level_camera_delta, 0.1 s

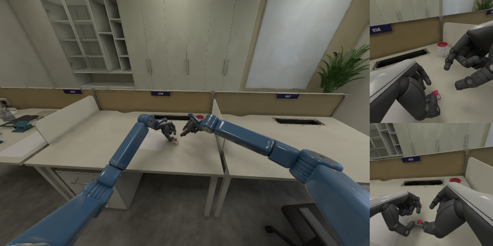R -9 530 723, -64 75 14, 21 0 98, 28, tips 21 32 177, 22 101 178, 9 62 106, -14 57 93, -31 56 85. L -81 596 741, 46 88 -8, -17 0 -98, 19, tips 24 -38 155, 24 -95 157, 9 -62 105, -14 -57 94, -30 -55 84. Camera 655, 0 53 85, 100 0 0

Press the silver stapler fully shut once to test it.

R501500500500500500501t500499500i500499500m500500500r500500500l501500499 L500500500500500500499t500500500i500500500m500500500r500500500l500500500
